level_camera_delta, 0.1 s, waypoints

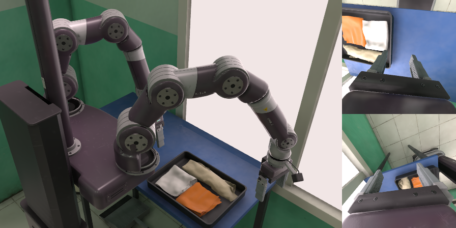R 338 871 815, 0 100 -1, -80 -1 -60, 93. L -51 904 1098, 14 98 -15, -66 20 73, 61. Base. Camera 1041, 1 58 82, 100 -1 0

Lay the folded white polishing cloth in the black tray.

R500500500500499500500 L494498508499500499500 B500500500
